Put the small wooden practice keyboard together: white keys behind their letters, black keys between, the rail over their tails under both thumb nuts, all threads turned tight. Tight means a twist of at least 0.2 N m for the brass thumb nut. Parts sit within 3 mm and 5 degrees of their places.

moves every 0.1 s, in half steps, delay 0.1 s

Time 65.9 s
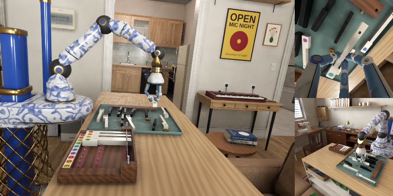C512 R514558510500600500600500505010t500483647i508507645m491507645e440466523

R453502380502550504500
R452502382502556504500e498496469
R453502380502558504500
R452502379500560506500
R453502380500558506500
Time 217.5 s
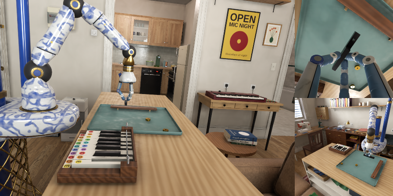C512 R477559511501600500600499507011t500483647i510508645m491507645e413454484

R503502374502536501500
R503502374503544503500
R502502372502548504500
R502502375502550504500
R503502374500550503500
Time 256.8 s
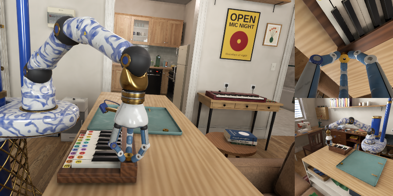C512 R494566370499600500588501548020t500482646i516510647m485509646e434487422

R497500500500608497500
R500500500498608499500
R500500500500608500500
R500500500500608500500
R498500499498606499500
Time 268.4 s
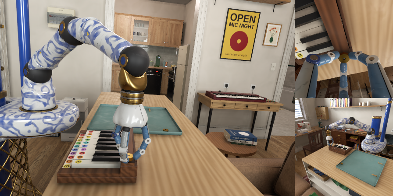C512 R494567371500600500583500444025t500479645i516513645m482509644e436486425

R499502502500392500500
R497502500502392501500i498497498m501500500
R500502500502392501500t500500501i498497499m502500500
R500502500500394500500
R499502502500392500500m503500500
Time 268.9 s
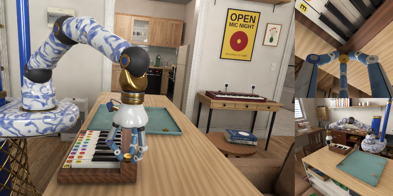C512 R494567371500600500592500538024t500479645i515512644m482509645e433487421

R499502502500392500500
R500502500500392500500m502500499
R500502500500392500500t500500499m503500499
R500502500499392502500
R500502500499392502500i498498499
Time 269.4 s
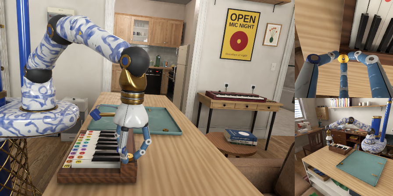C512 R494567371500600500519499598024t500479646i515511644m483510645e430487418

R500502500500392500500t500500501i502498501m499500501
R500502500500392500500t500504499i499496499m502498499
R501502498500406500500t500505498i496494498m505497498
R502502501500448500500t500504499i496496498m505498498
R500502500500484500500t500502500i497498499m504499499
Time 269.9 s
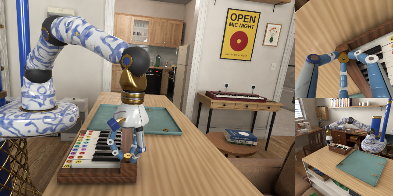C512 R494567371500600500435500576022t500480645i516510645m483509645e427488414

Rt500500501i498499500m502501500
hold
Rt500502499i495496498m505500498
R500504500500502500500t500506497i491494495m509497496
hold
R498502499500504500500
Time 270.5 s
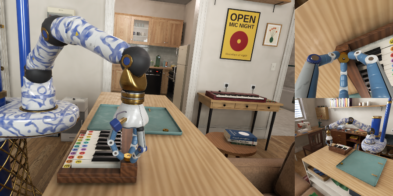C512 R494567371500600500433500574022t500480646i515511645m484509645e427488414

R498502499500512500500i491495496
R498502499500526500500
R500502500500544500500
R500502500500574500500m509498497
R498502499500596500500i490495495m509498496
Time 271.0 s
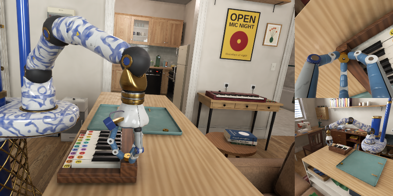C512 R494567371500600500454500589021t500481645i515510645m484509645e428488415

R498502499500606500500t500506497i488494494m511497495
R498502499498606499500t500507497i487493493m512495494
R497502500498606499500t500508497i486493493m513495494
R497502500500608500500
R497502500500606500500t500507497
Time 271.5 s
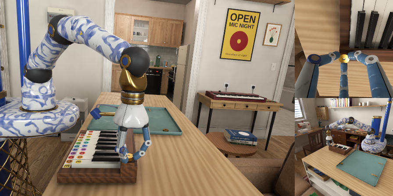C512 R494567370500600500547500588021t500481645i515511645m484509645e430487418

R497502500500606500500
R497502500500606500500
R500502500500608500500
R500502500500606500500
R497502500498606499500
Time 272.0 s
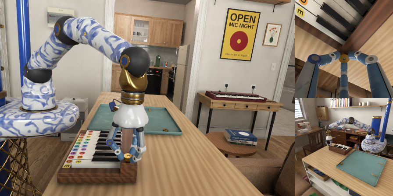C512 R494567370500600500599500510021t500482645i515511645m485510645e434487422

R497502500498606499500i485493492m513496494
R498502499500608500500
R498502499501608498500i485494492
R498502499498608499500
R500502500498606499500
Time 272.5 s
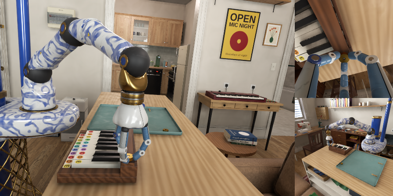C512 R494567370500600500564500423021t500482645i515511645m485510645e437487425

R498502499500606500500
R498502499500608500500
R498502499498606499500
R498500499498608499500t500506497i484493491
R498500499500606500500
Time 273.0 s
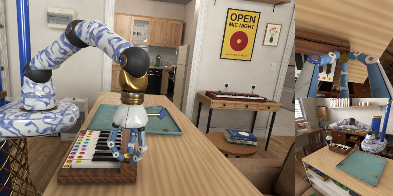C512 R494567371500600500472500404021t500481645i515511645m485509645e440488429

R498502499500606500500
R498502499498608499500
R498500499498606499500
R498500499498606499500
R498500499498606499500
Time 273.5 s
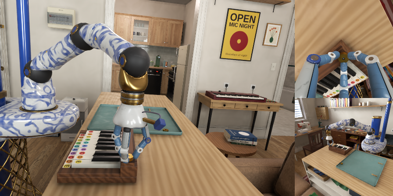C512 R494567371500600500405500469021t500480645i515510644m485509645e443490432

R498500499500608500500
R498500499500608500500
R497500497500590500500t500504499i490497496m508498497
R498500499500548500500t500501500i498499500m502499500
R498502499499512502500t500499500i501500500m500501500
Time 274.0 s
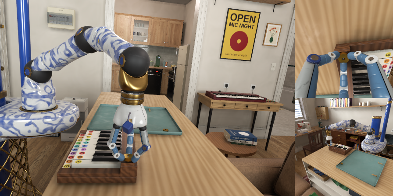C512 R494567371500600501416500553022t500480645i514511645m484509645e446492435

R498502499499488502500m500500499
R498502499500462500500
R500502500500426500500m501500499
R499504502500400500500
R500504500500390500500m503500500
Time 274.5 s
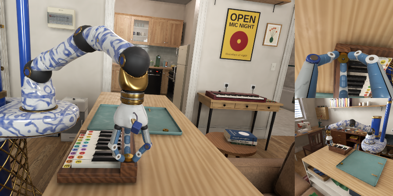C512 R494567371500600500402500521024t500479645i515511645m482509645e445491434

R500502500500388500500m501500500
R500502500499386502500
R500502500499388502500
R502502501502388501500
R500502503502388501500
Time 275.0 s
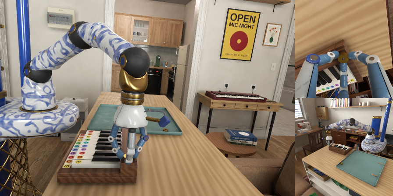C512 R494567371500600499431500427025t500479645i516512645m483510645e442489431

R499502502502388501500
R500502500502388501500
R502502501500386500500
R500502503500388500500
R499500502502390501500t500501500
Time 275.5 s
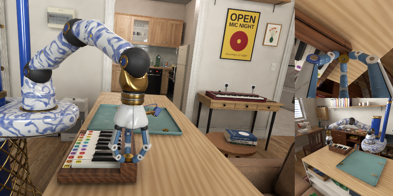C512 R494567371500600499527499404025t500479645i516512645m482509645e439487428

R500502500502386501500i499498499
R500502500502386501500m502500499
R499502502500388500500t500498501i502498501m500501501
R500502500500390500500t500502500i498497500m504498499
R500502500500408500500t500503499i497497499m506498498
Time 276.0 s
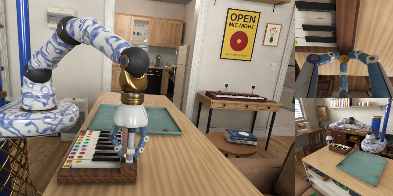C512 R494567371500600500596500473026t500479646i517511645m482510646e435487424

R500502500500448500500t500499501i502501501m498501501
Ri503501501
Rt500497501i504501501m497503501
Ri502501501
Rt500505500i497498500m504498500
R500502500499500502500t500505500i496498500
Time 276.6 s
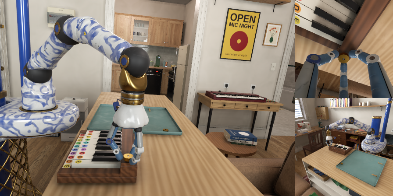C512 R494567371501600500600499506030t500477647i520511646m480512647e434486422

R500502500499502502500t500505500i495498500
R500502500500506500500t500500499i496498500m505497500
R500502500500512500500t500508496i491495495m509495495
R500502500500524500500t500517492i481489489m520488488
R500502500500542500500t500525487i472485480m528483479
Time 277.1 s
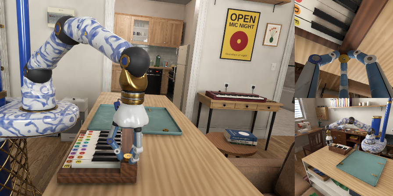C512 R494567371500600500600500501022t500480647i517509647m484510647e434487422

R500502500500566500500
R500500500500582500500
R500500500500590500500i472488481m526482480
R500500500500592500500
R498500499498592499500
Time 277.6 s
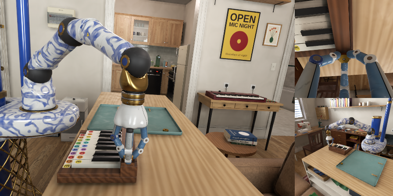C512 R494567371499600500583501445019t500483646i516507646m486510646e436487424

R498500499498592499500
R498500499498590499500
R498500499500576500500
R498498499500544500500
Rt500522488i471489481m525481480
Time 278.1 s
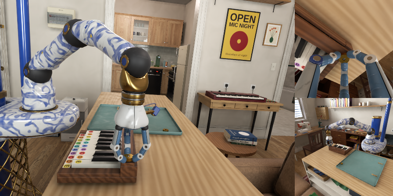C512 R494567371499600501518501402019t500483646i516507646m485510646e439488427

hold
hold
R497500500498512499500
R497500500497526497500
R498498499498532499500
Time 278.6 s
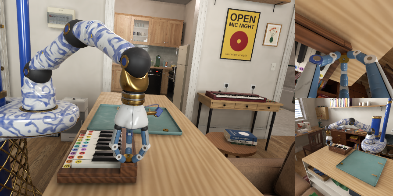C512 R494567371500600500508500400019t500483646i516508646m485509646e439488428

R498498499500532500500
R498500499500532500500
R497498500498532499500
R497498500498532499500
R497498500500532500500
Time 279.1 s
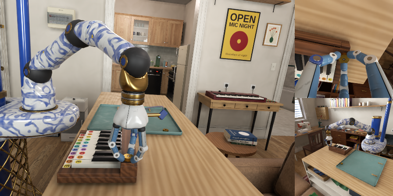C512 R495567371500600500479500402019t500483646i516508646m485509646e440488429

R497498500500532500500
R498498499500532500500
R497498500500532500500
R497498500500532500500
R497498500498532499500i471489481m526481480
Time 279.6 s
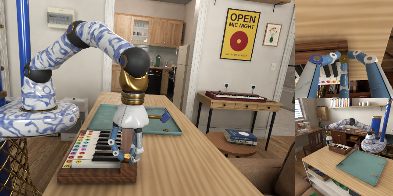C512 R495567371500600500451500413019t500483646i515508646m485509646e441488430

R497498500497532500500
R497498500500532500500
R497498500500532500500
R497498500500532500500
R497498500500534500500
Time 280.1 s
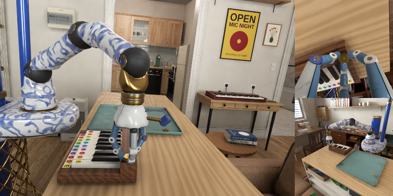C512 R495567371500600500428500431019t500483646i515508646m485509646e442489431

R497498500500534500500
R497498500500532500500
R497498500499532502500
R497498500497532500500
R497498500498532499500
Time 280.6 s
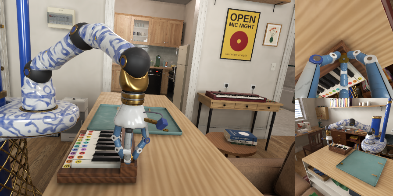C512 R495567371500600500410500456019t500483646i515508646m485509646e443490432

R497498500500532500500t500521488i471490481m526480480
R497498500500534500500
R497498500500534500500
R497498500500532500500
R497498500500532500500
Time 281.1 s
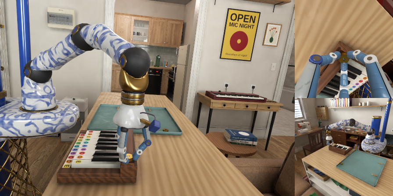C512 R494567371500600500401500484019t500483646i516508646m485509646e444490433

R497498500500534500500
R499498502500532500500i470492481m525479479
R499498502499524502500
R497498500499516502500i469494481m524477479
R497498500500514500500
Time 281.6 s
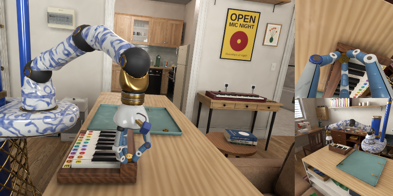C512 R494567371499600500401499511019t500483646i517506646m486511646e445491433

R497498500498512499500
R497498500498512499500i468495481m523476480
R499498502500512500500
R499498502500512500500i468496481m523475479
R499498502500512500500
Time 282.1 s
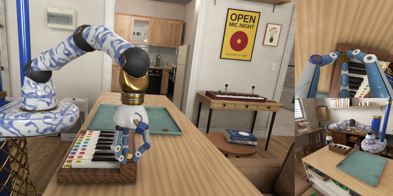C512 R494567371500600500402500520019t500483646i516506646m486511646e445491434

R499498502500512500500
R499498502500512500500
R500502500500498500500m523474478
R500502500i480484485m523476479
Rt500522488i483482486
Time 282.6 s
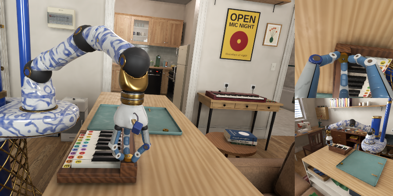C512 R494567371500600500404500527019t500482646i507516643m485509646e445491434

hold
Ri484482487
Rt500515493i488489492m518486488
R502502501500500500500t500504499i497497499m504496498
Rt500499500i500501500m499500500
Rt500499500i501501500m499500500
Rt500498499i501501499m498500499
Rt500498499i502500499
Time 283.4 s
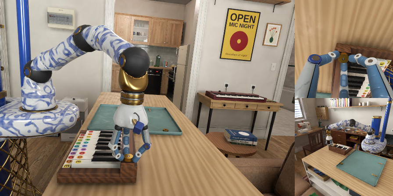C512 R494567371500600500403500525023t500480647i509517645m483510647e445491434

R500502500m498500499
Rm499500500
hold
hold
R502484504t500497500i505500501m496502500
R504466511t500497501i508499502
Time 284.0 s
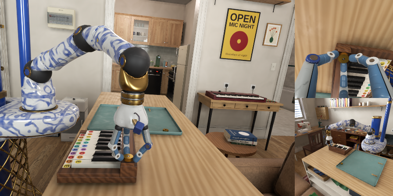C512 R494567371500600500403500525026t500478646i511517644m481510646e445491434

R514454536500492500500t500497501i509498503m497502501
R525456566500480500500i507497502
R537472592500450500500i505498501
R540492603500420500500m500501500
R540502601502400501500
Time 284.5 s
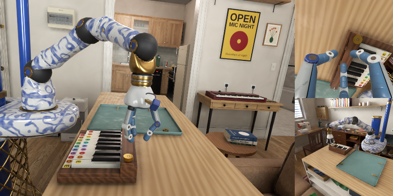C512 R500557386501600500400501500035t500475647i521513646m478512647e444483442

R535502594500394503500
R534502590502394501500
R535502591502394501500
R536502589500394500500
R535502588500394500500
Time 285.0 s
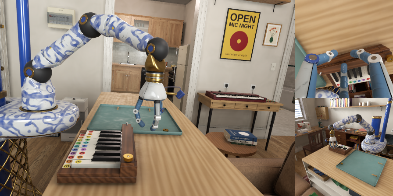C512 R510557411500600500443500418036t500474647i522513647m478513647e443477453

R535502588502394501500
R536502589502394501500
R535502591502394501500
R535502591500394500500
R537502592500394500500
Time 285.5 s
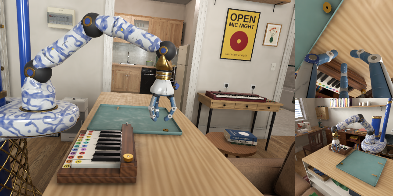C512 R518557432500600500527500404036t500474647i522513647m478513647e443476459

R537504595502398501500
R538512596502416501500
R537526595501438498500
R528544572501468498500
R516558540500490500500
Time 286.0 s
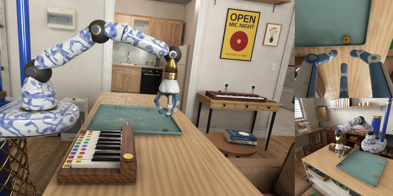C512 R527560458500600500589500455036t500474647i522513647m478513647e448481465

R507558517
R502548507
R499526502501500498500
R498512499
hold
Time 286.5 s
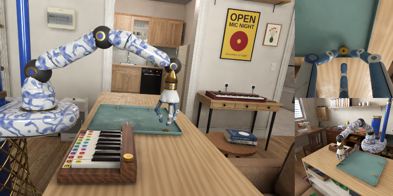C512 R529572463500600500591500459036t500474647i522513647m478513647e452487468

hold
R500500500500540500500
R498500499500578500500
R498502499500596500500
R500502500500600500500
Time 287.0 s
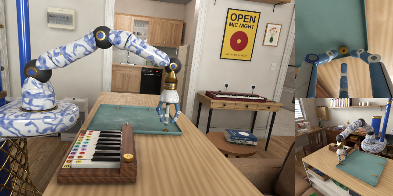C512 R529571463500600500577500436036t500474647i522513647m478513647e452487469

R500502500498596499500
R500502500498584499500
R498502499501552498500
R498502499500520500500
hold
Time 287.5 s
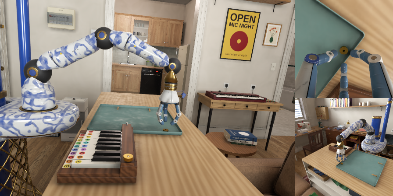C512 R529572463500600500510500401036t500474647i522513647m478513647e452487473

hold
R502522501
R502542501501498498500
R502548501
R500538500
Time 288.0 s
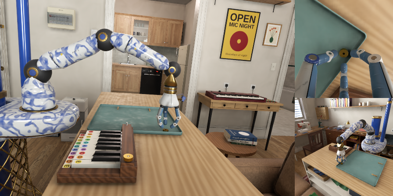C512 R530577463500600500510500401036t500474647i522513647m478513647e453489473

R500526500
R500518500
R498512499
hold
hold
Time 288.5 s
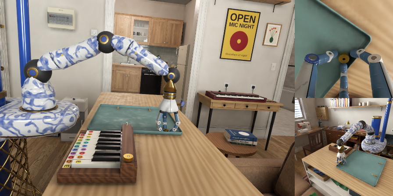C512 R529582463500600500510500401035t500474647i522513647m478513646e454491473

Rt500503500i498498500m502499500
Rt500505500i496497500m504498500
R500502500t500505500
Rt500505500i496498500m504498500
Rt500505500i496498500m504498500
Rt500505500i496498500m504498500
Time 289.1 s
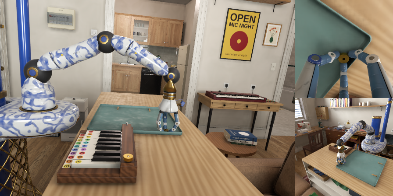C512 R529582463500600500510500401026t500480647i519511647m482510646e454491473

Rt500500499i498499500m500500499
Rt500505497i494497497m506496497
Rt500510495i489494494m512493494
Rt500511495i487493493m514492493
R500500500
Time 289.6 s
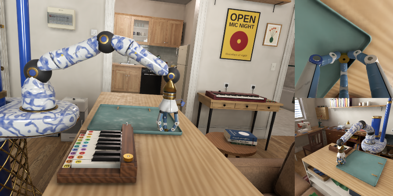C512 R529582463500600500510500401021t500483646i516509646m483510646e454491473

R500496500
R500488500t500509496
R500478500
R500468500
R500460500
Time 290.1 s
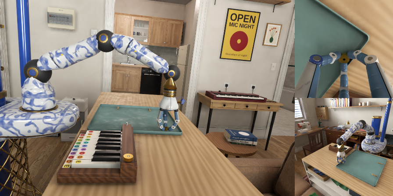C512 R529578463500600500510500401021t500483646i516509646m483510646e453490473

R500458500
R498474499
hold
hold
hold
hold
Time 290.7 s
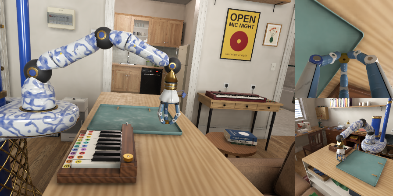C512 R529571463500600500510500401020t500483646i516509646m483510646e452487473

R500484500
R497464500
R490440494500494500500
R478430486500484500500
R467444480500452500500i487493494m513491493
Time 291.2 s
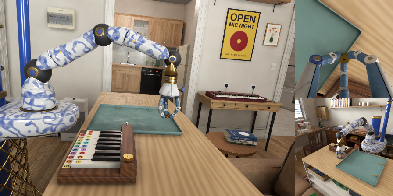C512 R529564463500600500512500401020t500483646i516509646m483510646e450484473

R460468476499420502500t500511496i486493493m515490492
R463488479499402502500
R469496481499398502500t500511495
R470500482500398503500
R470502482500398503500
